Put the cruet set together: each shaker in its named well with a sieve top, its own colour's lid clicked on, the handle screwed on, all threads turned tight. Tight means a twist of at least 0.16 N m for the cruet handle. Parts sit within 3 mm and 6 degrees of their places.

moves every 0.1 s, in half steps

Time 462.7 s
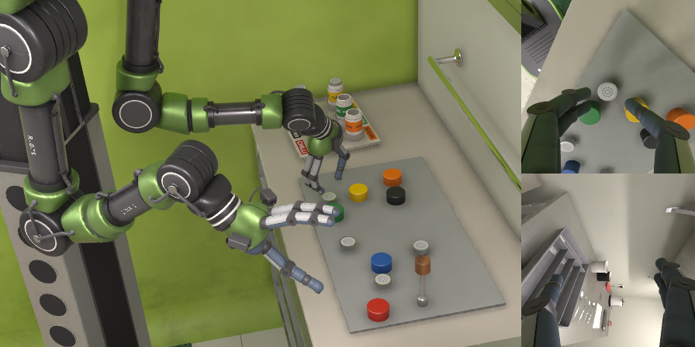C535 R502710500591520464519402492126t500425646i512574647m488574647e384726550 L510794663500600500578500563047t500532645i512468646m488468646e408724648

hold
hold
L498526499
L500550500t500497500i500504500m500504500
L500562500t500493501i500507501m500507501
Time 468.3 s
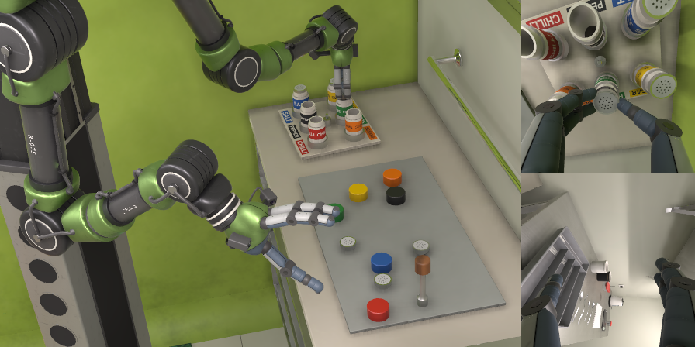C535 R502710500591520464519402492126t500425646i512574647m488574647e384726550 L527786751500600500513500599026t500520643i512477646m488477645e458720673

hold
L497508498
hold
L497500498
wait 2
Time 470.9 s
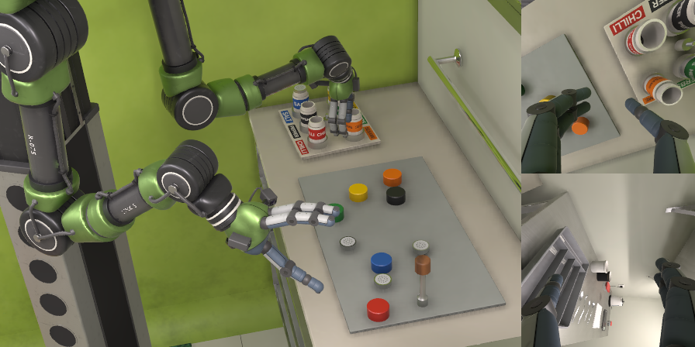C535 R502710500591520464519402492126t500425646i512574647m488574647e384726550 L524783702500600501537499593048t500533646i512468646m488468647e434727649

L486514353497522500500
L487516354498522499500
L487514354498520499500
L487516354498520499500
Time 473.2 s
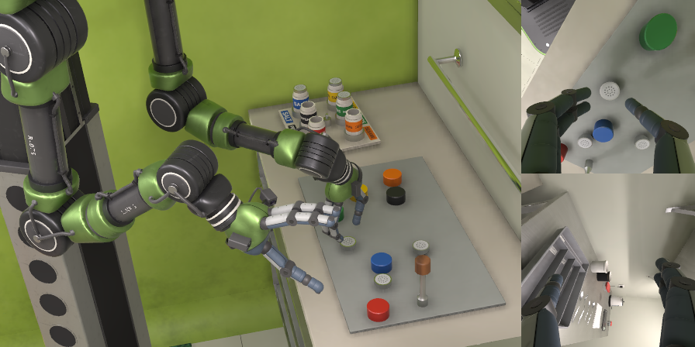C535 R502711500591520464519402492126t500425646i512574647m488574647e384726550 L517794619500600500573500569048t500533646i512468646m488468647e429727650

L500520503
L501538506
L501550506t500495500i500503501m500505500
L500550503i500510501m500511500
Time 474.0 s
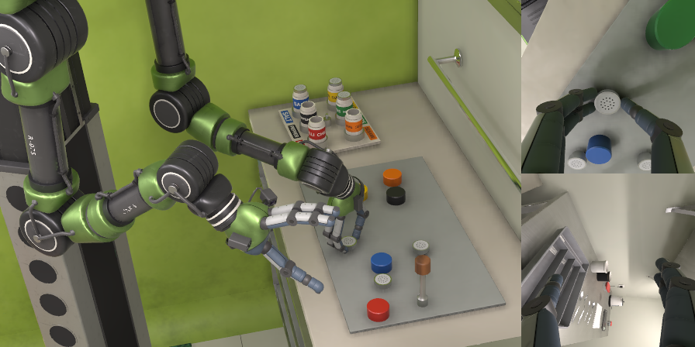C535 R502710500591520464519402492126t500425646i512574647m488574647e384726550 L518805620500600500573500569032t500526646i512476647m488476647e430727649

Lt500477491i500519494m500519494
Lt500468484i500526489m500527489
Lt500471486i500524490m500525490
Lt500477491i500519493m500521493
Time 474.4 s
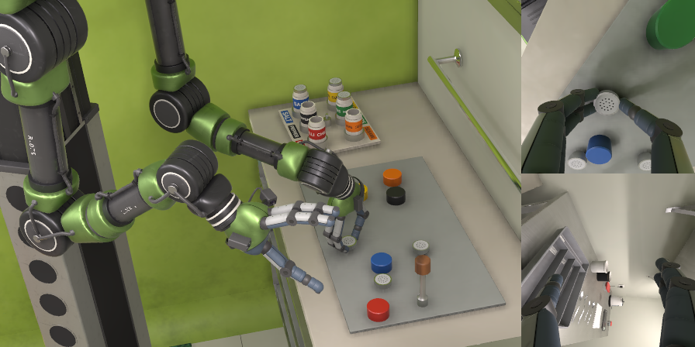C535 R502710500591520464519402492126t500425646i512574647m488574647e384726550 L518805620500600500573500569026t500522644i512479646m488478646e430727649

L497496500t500482494i500516495m500518494
L497478508500498500500
L494458523500496500500t500482494i500515495
L491446555500490500500t500483494m500517494
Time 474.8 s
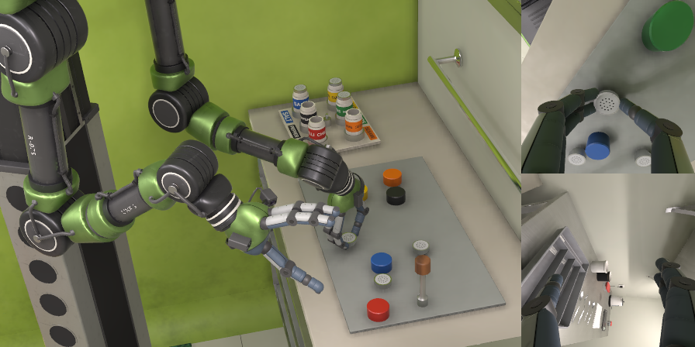C535 R502711500591520464519402492126t500425646i512574647m488574647e384726550 L518802621500600500572500569027t500523644i512479646m488478646e429727650

L487446588500484500500i500514495
L486456615500478500500t500484495m500516495
L484466628501476498500t500483494i500515495m500517495
L483474632501474498500t500480493i500517494m500519494
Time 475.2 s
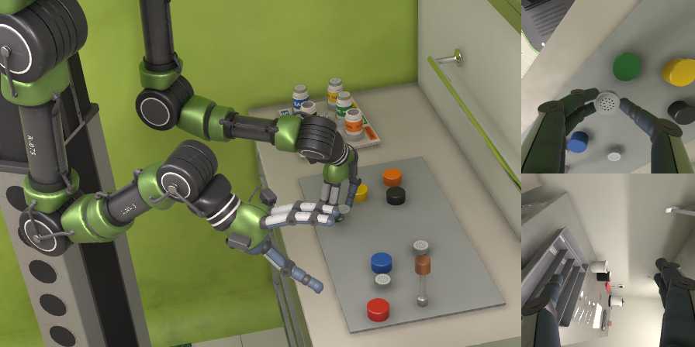C535 R502710500591520464519402492126t500425646i512574647m488574647e384726550 L516793638500600499564501577027t500523644i512479646m488478646e421726652

L483476635503474500500t500478491i500518493m500521492
L483476635503474500500t500477491i500519493
L482478634503474500500t500478491i500518493
L483478635503474500500m500520493
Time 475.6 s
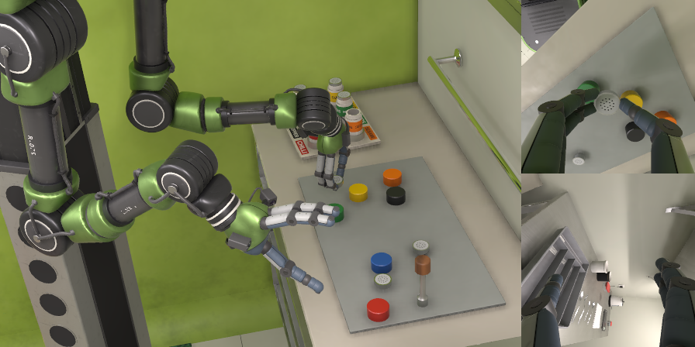C535 R502711500591520464519402492126t500425646i512574647m488574647e384726550 L514789661500600499552501585027t500523644i512479646m488478646e416726649

L483478635503474500500
L483478635502474501500
L485476636503474500500
L485476636503474500500
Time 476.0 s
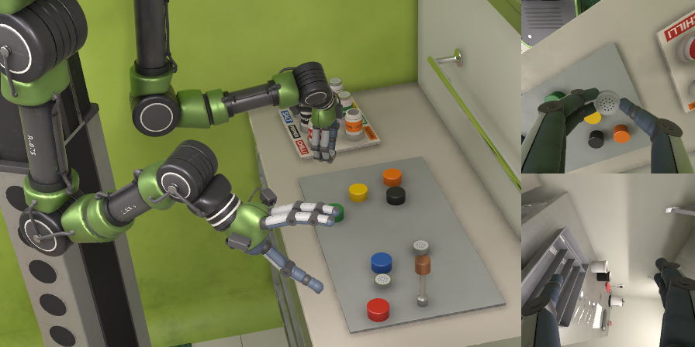C535 R502710500591520464519402492126t500425646i512574647m488574647e384726550 L512785683500600499539501592027t500523644i512479646m488478646e418726645

L485476636503474500500
L485476636500476500500
L484476638500474500500
L484476638502474501500
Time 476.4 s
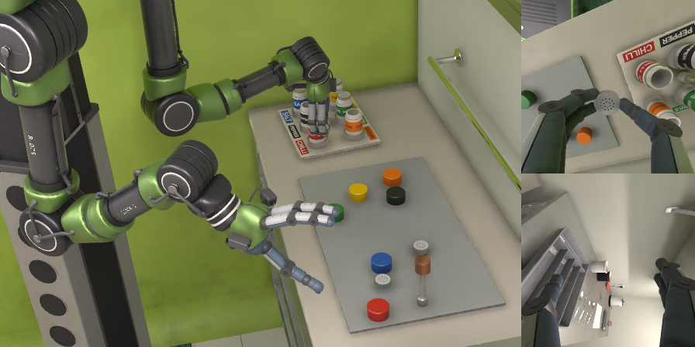C535 R502710500591520464519402492126t500425646i512574647m488574647e384726550 L510781706500600499525501597027t500523644i512479646m488478646e427727645

L482478637503474500500
L483476635503476500500
L484476631503476500500
L485480619502478501500
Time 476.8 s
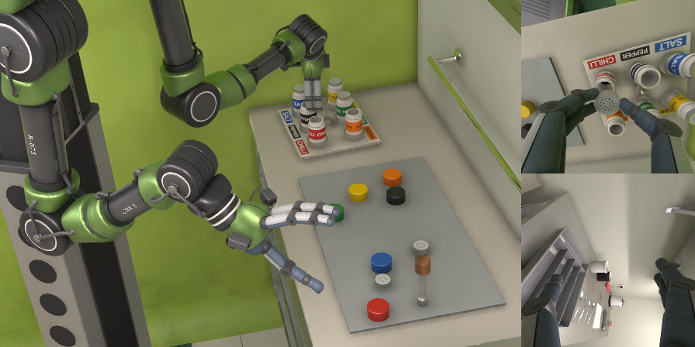C535 R502710500591520464519402492126t500425646i512574647m488574647e384726550 L507778729500600499511500599027t500523644i512479646m488478646e437727653

L486488603502480501500
L490502574502486501500
L492512546502490501500t500481493i500516494m500519493
L493514520t500486496i500513496m500515495
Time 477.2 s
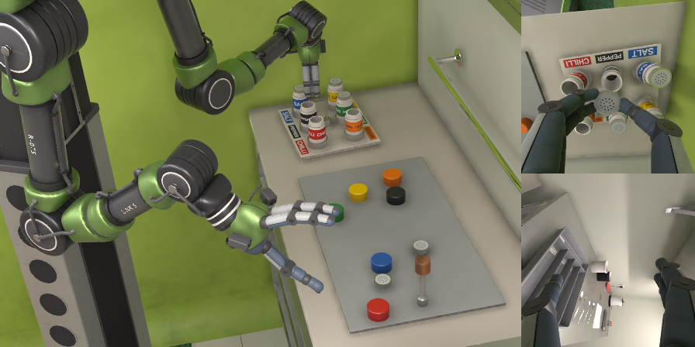C535 R502710500591520464519402492126t500425646i512574647m488574647e384726550 L506777744500600500501500600027t500523644i512479646m488478646e444725661

L495508507501498498500
hold
Li500512496
hold
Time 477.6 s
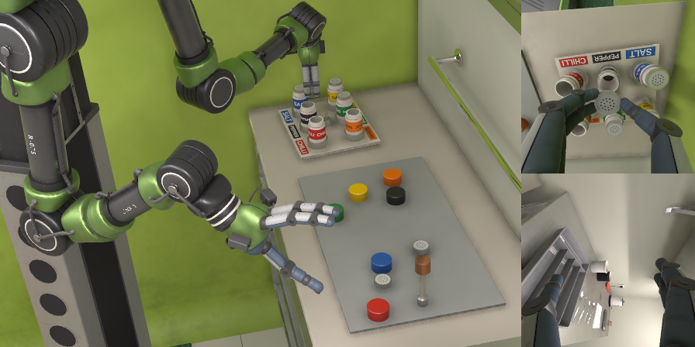C535 R502710500591520464519402492126t500425646i512574647m488574647e384726550 L506778745500600500500500600027t500523645i512479646m488478646e444725662

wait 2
L487508498
L477518498t500486496i500511496m500514495
L472526498
L477528498
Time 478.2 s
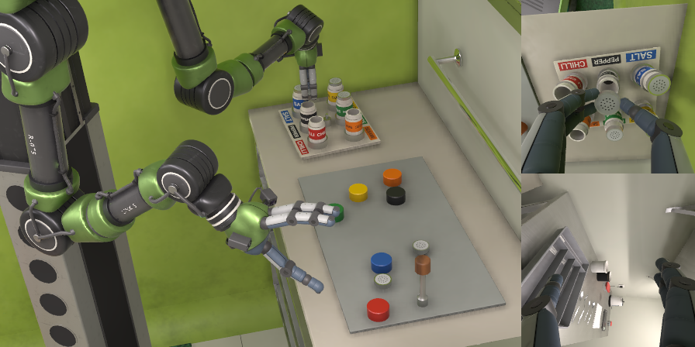C535 R502710500591520464519402492126t500425646i512574647m488574647e384726550 L504780745500600500500500600028t500524645i512480646m488478646e443726661

L486526500
L491526499
L496526499
L497526498
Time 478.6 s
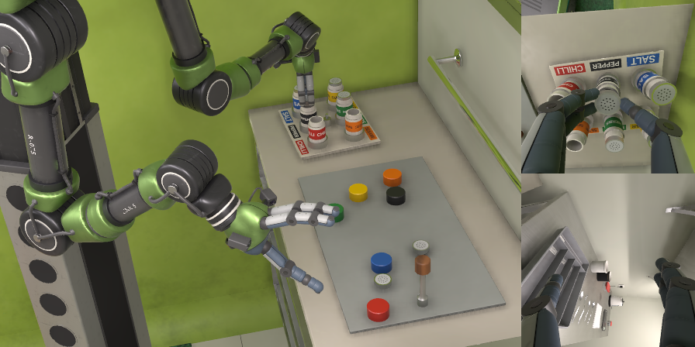C535 R502710500591520464519402492126t500425646i512574647m488574647e384726550 L502785745500600500500500600028t500524645i512480646m488479646e442726660

L497518498
hold
hold
hold
Lt500489497i500508498m500510497
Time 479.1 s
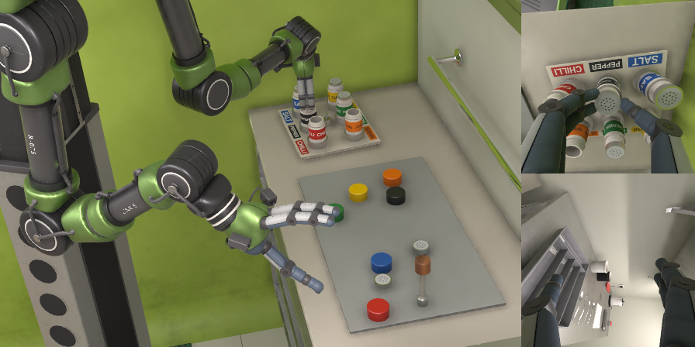C535 R502710500591520464519402492126t500425646i512574647m488574647e384726550 L502787745500600500500500600028t500524645i512480646m488479646e442726660

L497502500500502500500t500496499i500503499m500503499
Lt500501500i500499500m500499500
Lt500502500i500498500m500498500
Lt500503500i500497500m500497500
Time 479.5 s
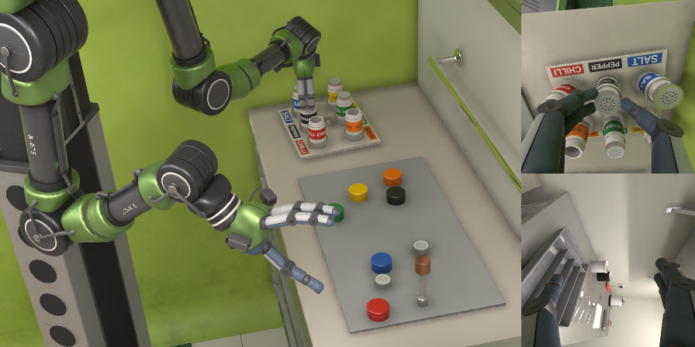C535 R502710500591520464519402492126t500425646i512574647m488574647e384726550 L502787745500600500501500600031t500526645i512478646m488477646e442726660

L497500498t500504500i500496500m500496500
Lt500508500i500491500m500492500
L497496498t500505500
L498474496
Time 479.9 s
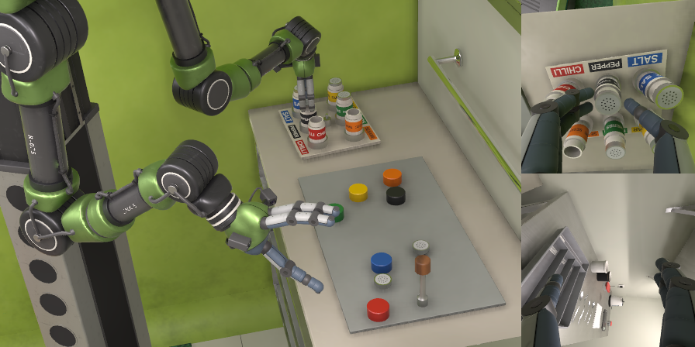C535 R502710500591520464519402492126t500425646i512574647m488574647e384726550 L502787745500600500501500600045t500532645i512471646m488470646e442726660

L500450486
L514442452500506500500
L531454414500512500500
L543478383500518500500
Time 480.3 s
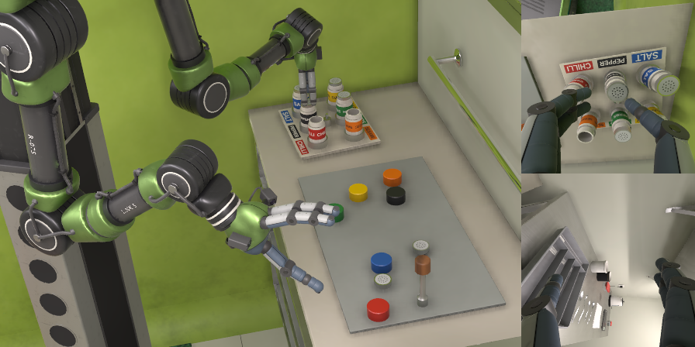C535 R502710500591520464519402492126t500425646i512574647m488574647e384726550 L505779739500600500504500600047t500533645i512468646m488468646e440726657

L549498371500520500500
L551510365500522500500
L551516365498522499500
L551516365498522499500
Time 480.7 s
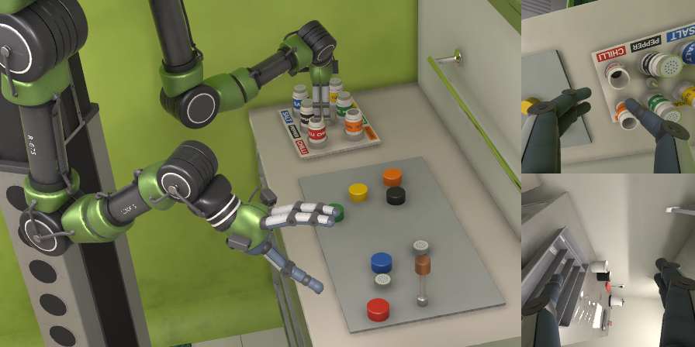C535 R502711500591520464519402492126t500425646i512574647m488574647e384726550 L514779717500600501516499599047t500533645i512468646m488468646e435727650

L551516365498522499500
L551516365498522499500
L551516365498522499500
L551516365498522499500
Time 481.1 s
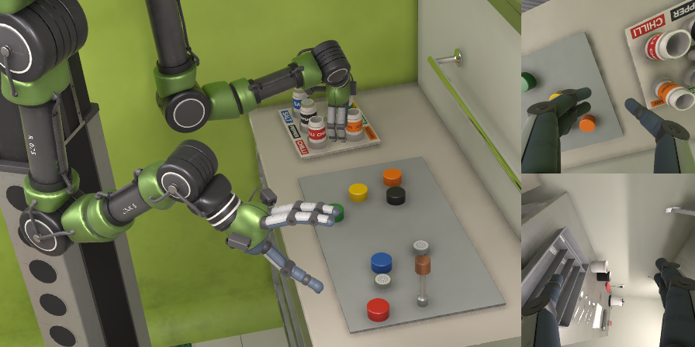C535 R502710500591520464519402492126t500425646i512574647m488574647e384726550 L522782695500600501528499596047t500533645i512468646m488468646e432727648

L551516365498522499500
L551516365497522500500
L551516365497522500500
L553514366498522499500
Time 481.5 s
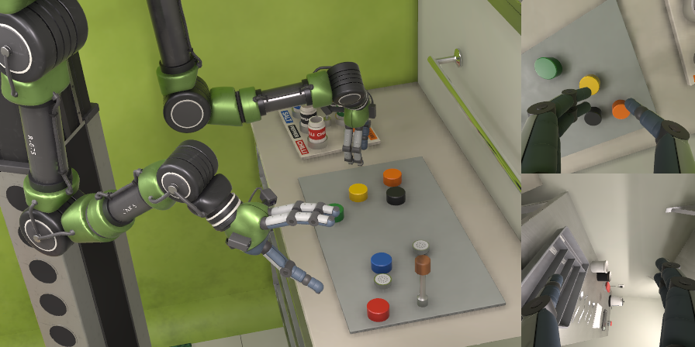C535 R502710500591520464519402492126t500425646i512574647m488574647e384726550 L531784672500600500540500592047t500533645i512468646m488468646e435727648

L551516365498522499500
L551516365498520499500
L551516365498520499500
L551514365500522500500
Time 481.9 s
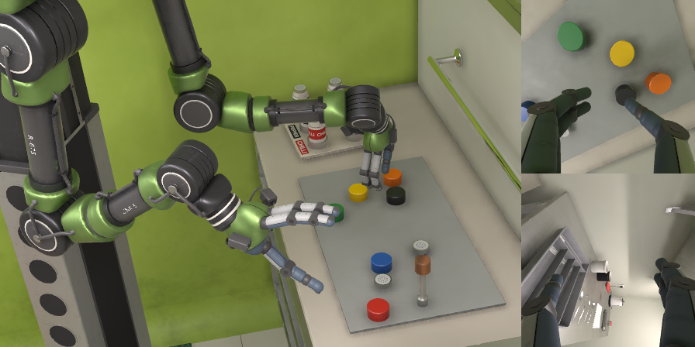C535 R502710500591520464519402492126t500425646i512574647m488574647e384726550 L541787650500600500551499586047t500533645i512468646m488468646e443726646

L551514365500522500500
L551514365499522502500
L551514368497520500500
L546516378498520499500
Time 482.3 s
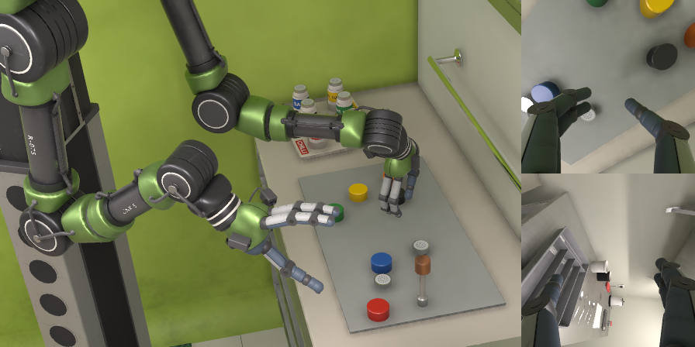C535 R502711500591520464519402492126t500425646i512574647m488574647e384726550 L550790627500600501562500579047t500533645i512468646m488468646e455724640

L538518394498518499500
L526522425
L513524453498508499500
L506520477
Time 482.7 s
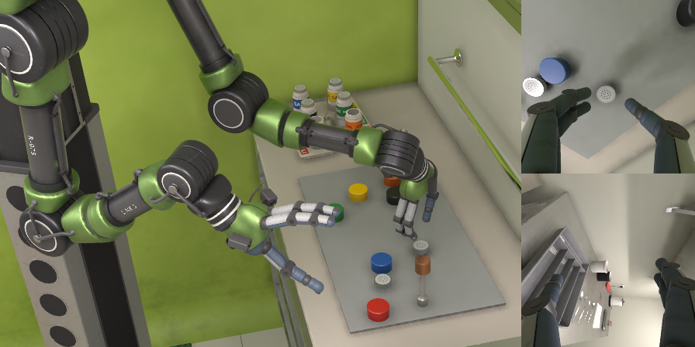C535 R502711500591520464519402492126t500425646i512574647m488574647e383726550 L556793613500600500568500574047t500533645i512468646m488468646e463720634

hold
hold
L496500499
hold
hold
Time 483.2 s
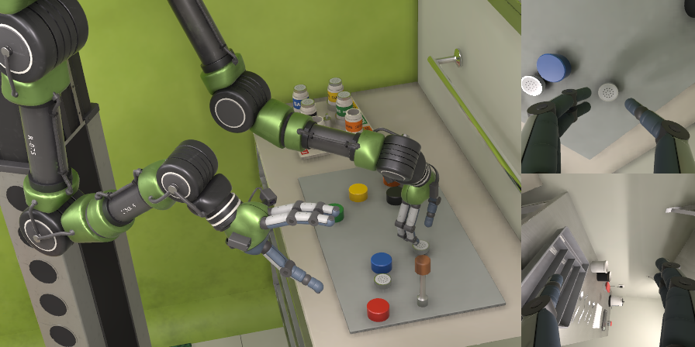C535 R502710500591520464519402492126t500425646i512574647m488574647e383726550 L556795612500600500568500573047t500533645i512468646m488468646e464720633

hold
L500524500
L503548500t500496500i500504500m500504500
L503560500t500493500i500506500m500507500
L500552500t500488498i500509499m500509499
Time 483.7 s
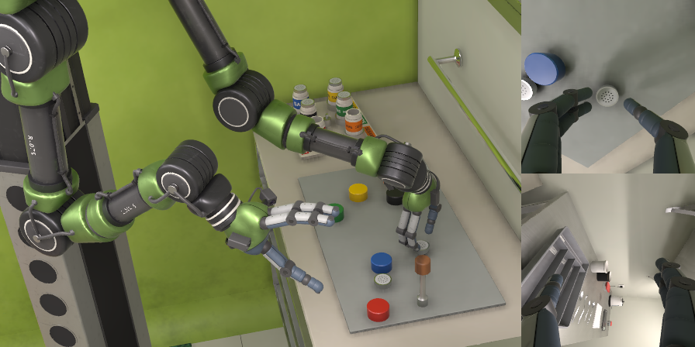C535 R502710500591520464519402492126t500425646i512574647m488574647e383726550 L557801612500600500568500573041t500529645i512471646m488471646e466719632

L497532500t500498500i500502500m500502500
L496514499t500497501i500504501m500504501
Lt500493499i500506499m500506499
Lt500473489i500521493m500521493
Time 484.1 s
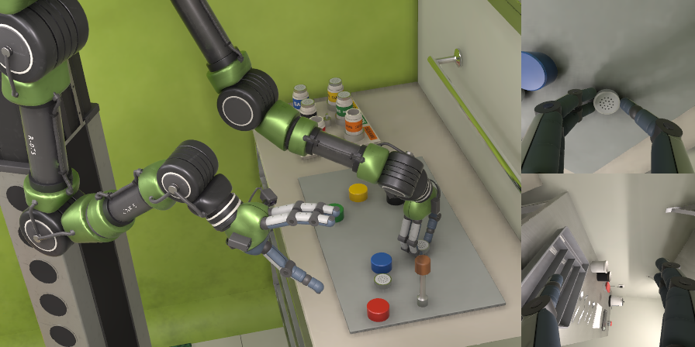C535 R502710500591520464519402492126t500425646i512574647m488574647e383726550 L557805612500600500568500573031t500524645i512476647m488476647e468718631

Lt500460476i500533485m500533485
Lt500464478i500531486m500532486
Lt500467482i500530487m500531487
L496496502t500469484i500529488m500530487
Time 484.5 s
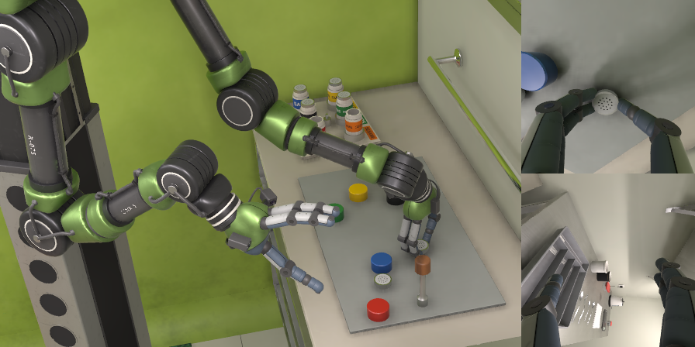C535 R502710500591520464519402492126t500425646i512574647m488574647e383726550 L557805612500600500568500573026t500520643i512477646m488476646e468718631

L490482515500498500500t500470485
L483466535500494500500m500530488
L469458569500488500500
L455460598500482500500
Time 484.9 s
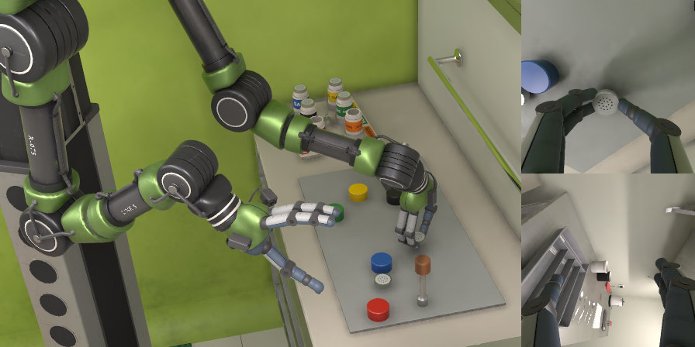C535 R502711500591520464519402492126t500425646i512574647m488574647e383726550 L555800617500600500566500575026t500520643i512477646m488476646e463721635

L445466620500478500500
L442468628502476501500
L441470630502476501500t500471486i500528489m500529488
L442470628502476501500
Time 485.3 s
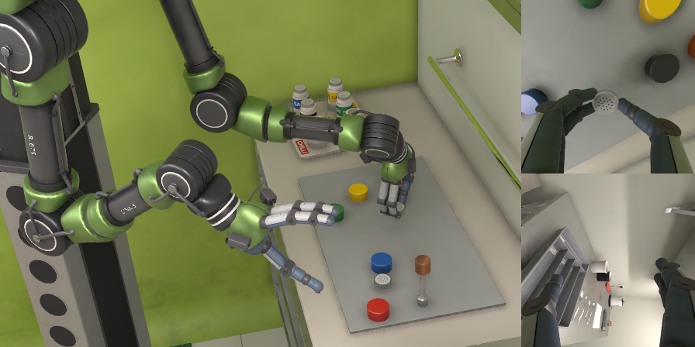C535 R502710500591520464519402492126t500425646i512574647m488574647e383726550 L546795638500600500556500583026t500520643i512477646m488476646e450725643

L442470628500478500500
L444470629503478500500
L442470631503478500500
L442470631503476500500
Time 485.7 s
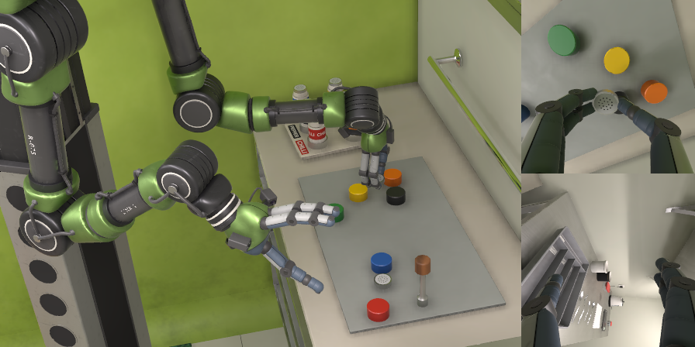C535 R502710500591520464519402492126t500425646i512574647m488574647e384726550 L537790659500600500545500589026t500520643i512477646m488476646e440727648

L441470630500476500500
L442472628502476501500
L442472628502476501500t500472487i500527489m500528489
L442472628502478501500
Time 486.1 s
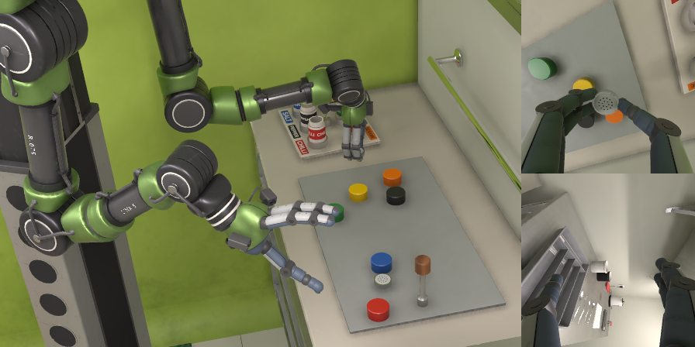C535 R502710500591520464519402492126t500425646i512574647m488574647e384726550 L528785681500600499532501595026t500520643i512477646m488476646e434727649

L444470629503478500500
L444470629503478500500
L444470629503476500500
L445470627502476501500t500473487
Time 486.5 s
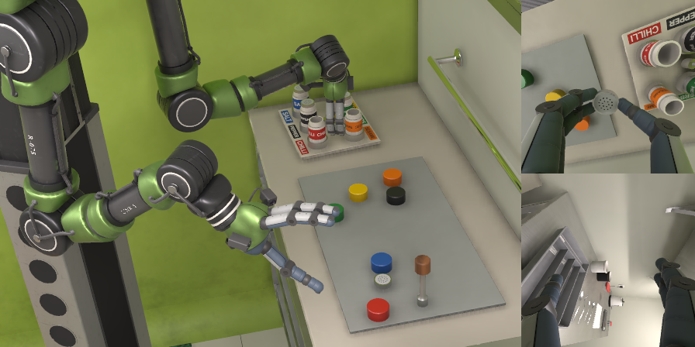C535 R502710500591520464519402492126t500425646i512574647m488574647e384726550 L519780703500600500519500598026t500520643i512477646m488476646e433727649

L449474618502478501500
L455482603502482501500
L465498574502486501500
L477510547
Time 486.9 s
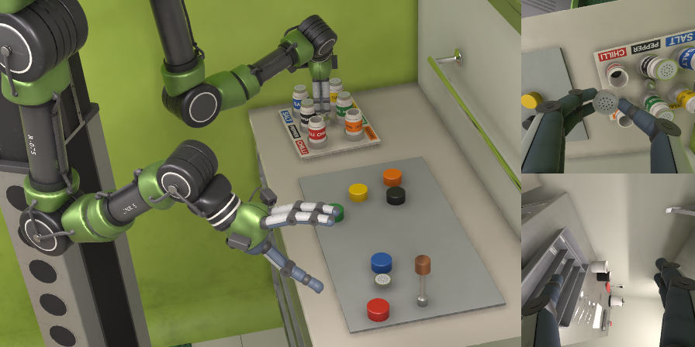C535 R502710500591520464519402492126t500425646i512574647m488574647e384726550 L512776722500600500508500600026t500520643i512477646m488477646e437727652

L485514521
L493508507
hold
hold
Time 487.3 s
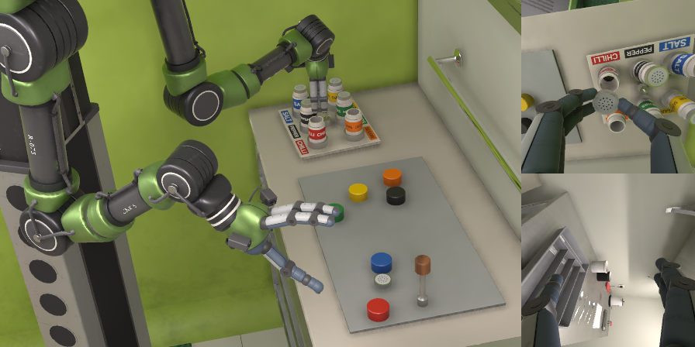C535 R502710500591520464519402492126t500425646i512574647m488574647e384726550 L510778725500600500506500600026t500520643i512477646m488477646e437727653

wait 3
L487510501
L478520504
L475528504
L480530503
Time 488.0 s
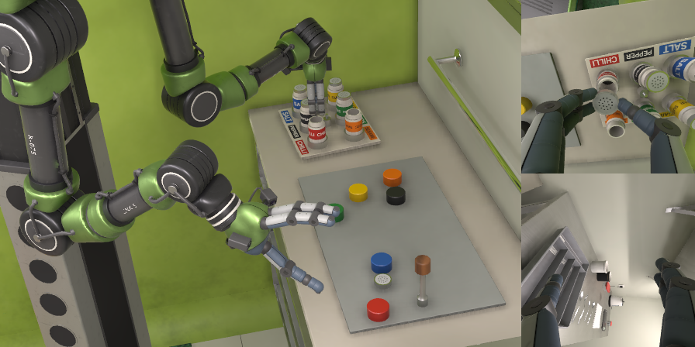C535 R502710500591520464519402492126t500425646i512574647m488574647e384726550 L508780725500600500506500600026t500520643i512477646m488477646e436727652

L487528501
L493526500
L496526499
L497524500
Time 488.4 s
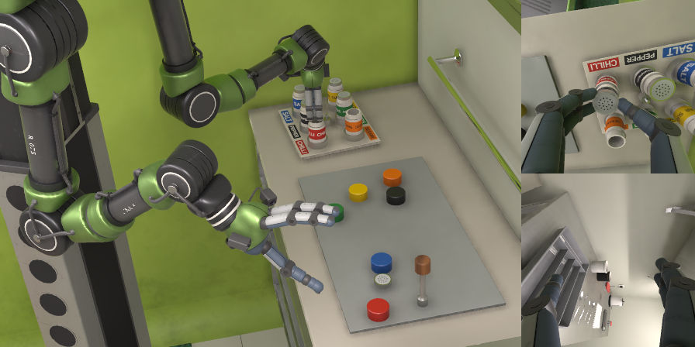C535 R502710500591520464519402492126t500425646i512574647m488574647e384726550 L507785726499600500506500600026t500520643i512477646m488477646e436727652

L497518500
hold
L497504498
hold
hold
